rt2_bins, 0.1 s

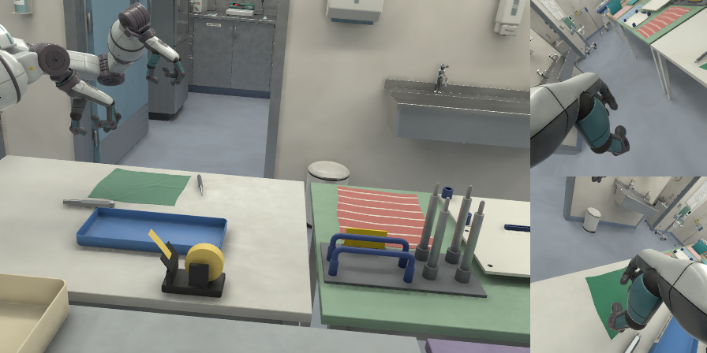R 700 -206 975, 0 0 -100, 75 66 0, 28, tips 24 24 135, 25 89 135, 9 54 93. L 763 250 1031, -1 0 -100, -99 -12 1, 25, tips 24 -24 135, 25 -84 135, 8 -54 93. Base. Camera 1314 -1518 1459, -8 92 -39, 99 12 8

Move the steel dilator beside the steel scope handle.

0 130 121 124 128 128 140 206 128 128 128 128 128 128 128 128 128 137 112 122 128 129 131 221 128 126 128 128 129 128 128 128 128 128 128 128
